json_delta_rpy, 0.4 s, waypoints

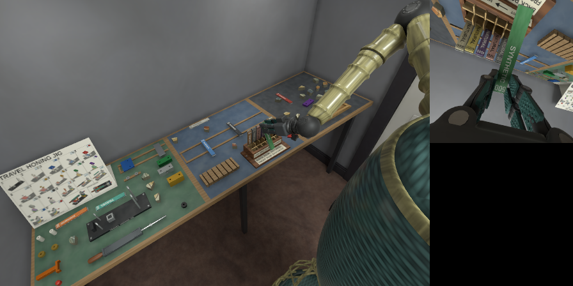R 652 -256 247, 86 3 -51, -4 100 0, 24. Base. Camera 135 365 954, 60 -37 -71, -61 -78 -11

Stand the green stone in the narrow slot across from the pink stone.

{"arm": {"position": {"x": 8.1, "y": -32.3, "z": -20.7}, "rotation": {"roll": 1.0, "pitch": -25.4, "yaw": -8.3}, "grip": 0.15}, "base": {"forward": -0.1, "left": 0.0, "turn_left": 0.0}}
